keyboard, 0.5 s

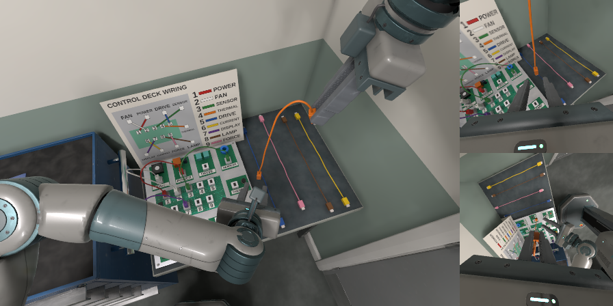R 140 330 263, -26 97 5, -19 0 -98, 15. L 38 607 227, 17 70 70, 97 -1 -23, 37. Base. Camera 805, -4 87 49, 100 5 0

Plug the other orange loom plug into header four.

R> x15 L> d6 f9 w25
